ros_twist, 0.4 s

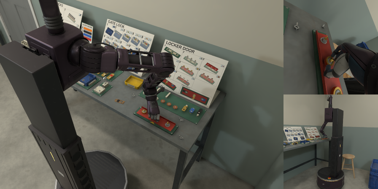R 328 -303 822, 0 0 -100, -66 -76 0, 17, tips 14 18 91, 14 60 92, 6 36 62, -8 33 55, -18 33 50. Base. Camera -409 -734 1803, 59 42 -68, 58 -81 0

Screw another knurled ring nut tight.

twist: {linear: {x: -0.001, y: 0.001, z: -0.002}, angular: {x: 0.00, y: 0.00, z: -1.49}}
gripper: {position: 0.000}
thumb: {thumb_x: 0.001, thumb_y: 0.004, thumb_z: -0.001}
index: {index_x: 0.002, index_y: -0.007, index_z: -0.001}
middle: {middle_x: 0.000, middle_y: 0.000, middle_z: 0.000}
ring: {ring_x: 0.000, ring_y: 0.000, ring_z: 0.000}
little: {little_x: 0.000, little_y: 0.000, little_z: 0.000}
cmd_vel: {linear: {x: 0.000, y: 0.000}, angular: {z: 0.000}}
